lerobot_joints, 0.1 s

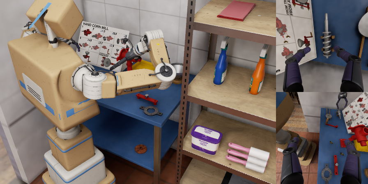R joints 84 30 -57 101 -75 25 151, 355 -29 337, -18 76 -63, 96 28 7, 126, tips 0 -74 146, 0 74 147. L joints 55 68 -44 56 -73 -6 84, 440 601 116, 37 -7 -93, -90 -27 -34, 66, tips 0 41 146, 0 -41 147. Torso joints 541. Base. Camera -499 -1128 1104, 54 61 -57, 74 -68 -2
{"right_j1.pos": 83.5, "right_j2.pos": 29.9, "right_j3.pos": -56.7, "right_j4.pos": 100.6, "right_j5.pos": -75.0, "right_j6.pos": 25.2, "right_j7.pos": 150.9, "right_grip.pos": 100, "right_thumb_x.pos": 0.0, "right_thumb_y.pos": -74.4, "right_thumb_z.pos": 146.1, "right_index_x.pos": 0.0, "right_index_y.pos": 73.6, "right_index_z.pos": 146.7, "left_j1.pos": 55.1, "left_j2.pos": 67.8, "left_j3.pos": -43.5, "left_j4.pos": 55.9, "left_j5.pos": -73.5, "left_j6.pos": -6.5, "left_j7.pos": 83.6, "left_grip.pos": 52, "left_thumb_x.pos": 0.0, "left_thumb_y.pos": 41.3, "left_thumb_z.pos": 146.3, "left_index_x.pos": 0.0, "left_index_y.pos": -40.8, "left_index_z.pos": 146.5, "t1.pos": 541.2, "forward.pos": 0.0, "left.pos": 0.0, "turn_left.pos": 0.0}

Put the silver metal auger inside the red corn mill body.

{"right_j1.pos": 83.5, "right_j2.pos": 29.9, "right_j3.pos": -56.8, "right_j4.pos": 100.6, "right_j5.pos": -74.9, "right_j6.pos": 25.2, "right_j7.pos": 150.9, "right_grip.pos": 100, "right_thumb_x.pos": 0.0, "right_thumb_y.pos": -74.4, "right_thumb_z.pos": 146.1, "right_index_x.pos": 0.0, "right_index_y.pos": 73.6, "right_index_z.pos": 146.8, "left_j1.pos": 54.1, "left_j2.pos": 67.3, "left_j3.pos": -43.8, "left_j4.pos": 55.1, "left_j5.pos": -72.2, "left_j6.pos": -6.1, "left_j7.pos": 83.0, "left_grip.pos": 52, "left_thumb_x.pos": 0.0, "left_thumb_y.pos": 41.6, "left_thumb_z.pos": 146.3, "left_index_x.pos": 0.0, "left_index_y.pos": -41.2, "left_index_z.pos": 146.8, "t1.pos": 541.2, "forward.pos": -0.2, "left.pos": 0.2, "turn_left.pos": 0.0}
